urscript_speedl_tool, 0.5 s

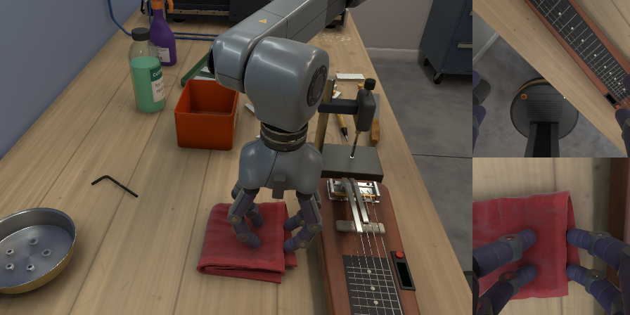R 63 469 410, 0 100 0, 99 0 -13, 33, tips 22 -25 176, 22 27 176, -22 27 176, -22 -27 176. L 265 229 102, 0 100 0, -64 0 77, 151, tips 22 88 176, 22 -88 176, -22 -88 176, -22 88 176. Camera 504, 1 62 79, 100 -1 0

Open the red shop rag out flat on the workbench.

speedl(in_tool([0.001, -0.020, -0.001, 0.00, 0.00, 0.00]), a=5) # right
rq_move(233) # right
set_thumb([0.000, 0.019, 0.000]) # right
set_index([0.000, -0.015, 0.000]) # right
set_middle([0.000, -0.015, 0.000]) # right
set_ring([0.000, 0.016, 0.000]) # right
speedl(in_tool([0.000, 0.000, 0.000, 0.00, 0.00, 0.00]), a=5) # left
rq_move(0) # left
set_thumb([0.000, 0.000, 0.000]) # left
set_index([0.000, 0.000, 0.000]) # left
set_middle([0.000, 0.000, 0.000]) # left
set_ring([0.000, 0.000, 0.000]) # left
